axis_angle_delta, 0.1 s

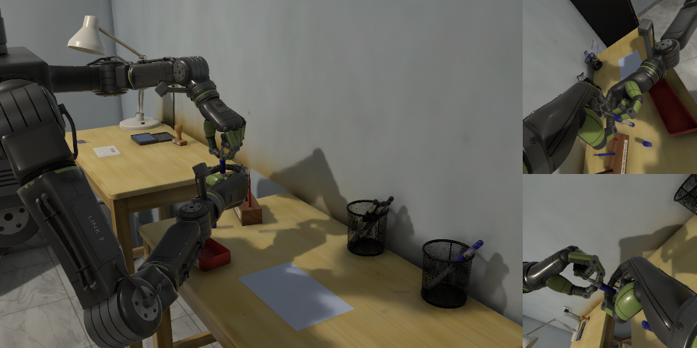R 462 8 162, 21 97 16, 98 -20 -3, 2, tips 18 33 107, 19 55 109, 6 45 63, -10 43 56, -22 42 51. L 461 -1 180, 2 -6 -100, -30 95 -6, 0, tips 17 -34 106, 19 -55 108, 6 -44 66, -10 -41 58, -21 -41 53. Base. Camera -32 -1092 564, 45 83 -33, 88 -48 -2

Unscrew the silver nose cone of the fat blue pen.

right position: 0.2 -0.1 0.0; rotation: 0.00 0.01 -1.00 9.0; gripper: 0.0; thumb: 0.1 1.5 -0.7; index: 0.4 -1.6 -1.3; middle: 0.0 0.0 0.0; ring: 0.0 0.0 0.0; little: 0.0 0.0 0.0
left position: -0.1 0.1 0.0; rotation: 0.00 0.01 1.00 18.7; gripper: 0.0; thumb: 0.3 -1.5 -0.8; index: 0.3 1.4 -1.0; middle: 0.0 0.0 -0.2; ring: 0.0 -0.1 -0.1; little: 0.0 -0.1 -0.2
base: 0.0 0.0 0.0
